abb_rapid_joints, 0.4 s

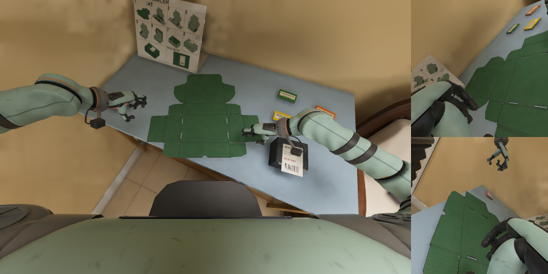R joints 15 64 -27 126 99 -57 -10, 346 -178 843, -6 21 -98, 41 90 17, 25, tips 13 13 91, 13 65 91, 5 36 61. L joints 35 90 -37 133 84 -47 38, 408 233 937, 0 -13 -99, -81 58 -8, 25, tips 13 -13 91, 13 -64 90, 5 -37 61. Torso joints 236. Base. Head 0 57. Camera 128 0 1338, 42 0 -91, 0 -100 0
T_ROB_R: MoveAbsJ [14.9,64.5,-27.0,126.1,99.1,-57.4,-9.9], vmax, fine, tool0;
T_ROB_R: g_MoveTo 24.7;
T_ROB_R: Set_thumb [13.1,13.0,91.5];
T_ROB_R: Set_index [13.4,64.5,90.7];
T_ROB_R: Set_middle [5.5,36.2,61.1];
T_ROB_L: MoveAbsJ [35.4,89.8,-37.3,132.8,84.0,-46.6,38.0], vmax, fine, tool0;
T_ROB_L: g_MoveTo 24.9;
T_ROB_L: Set_thumb [13.1,-13.1,90.8];
T_ROB_L: Set_index [13.5,-64.2,90.4];
T_ROB_L: Set_middle [5.5,-37.0,61.1];
Set_torso [235.8];
Set_base [0.0,0.0,0.0];
Set_head [0.0,57.3];

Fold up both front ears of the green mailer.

T_ROB_R: MoveAbsJ [13.5,61.7,-28.8,123.0,96.9,-56.2,-13.6], vmax, fine, tool0;
T_ROB_R: g_MoveTo 27.7;
T_ROB_R: Set_thumb [13.2,11.4,91.1];
T_ROB_R: Set_index [12.9,67.0,91.5];
T_ROB_R: Set_middle [5.7,36.2,62.1];
T_ROB_L: MoveAbsJ [30.0,82.8,-42.6,129.3,89.8,-38.0,8.7], vmax, fine, tool0;
T_ROB_L: g_MoveTo 28.1;
T_ROB_L: Set_thumb [13.2,-11.3,90.1];
T_ROB_L: Set_index [12.9,-67.4,91.3];
T_ROB_L: Set_middle [5.7,-37.0,62.1];
Set_base [0.1,0.0,0.0];
